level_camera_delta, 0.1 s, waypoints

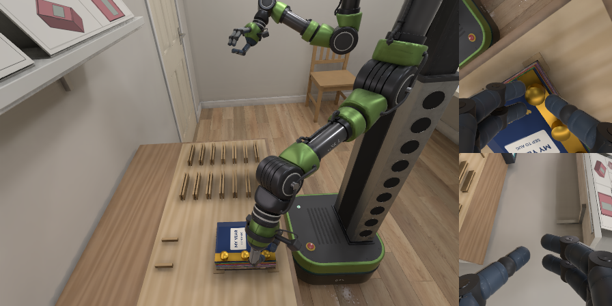R 1 237 993, -70 21 -68, -15 -98 -15, 11, tips 0 -14 145, 12 14 147, -12 14 147. L 51 569 310, 8 99 9, -62 12 -77, 18, tips 0 18 145, 12 -18 146, -12 -15 145. Base. Camera 1452, -4 62 79, 100 7 0

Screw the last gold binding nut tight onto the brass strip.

R500500501500499500500t500500500i500500500m500499500 L500488499500499500511t500505501i500496501m500493501 B500500500
